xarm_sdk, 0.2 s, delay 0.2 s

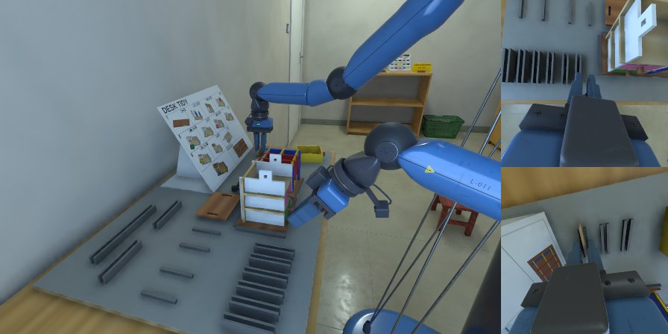R 593 -456 859, 0 1 -100, -100 9 0, 16. L 406 115 934, 63 -13 -77, -21 -98 0, 12. Base. Camera 383 597 1267, 21 -88 -42, -98 -22 -4
right.set_servo_cartesian([592.5, -455.5, 859.3, -179.9, 0.3, -94.9])
right.set_gripper_position(143)
left.set_servo_cartesian([405.7, 115.4, 933.7, -180.0, -40.1, -12.0])
left.set_gripper_position(109)
base.move(0.0, 0.0, 0.0)

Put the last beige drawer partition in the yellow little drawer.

right.set_servo_cartesian([592.2, -455.8, 855.1, -179.7, -0.2, -94.9])
right.set_gripper_position(0)
base.move(0.1, 0.0, 0.0)
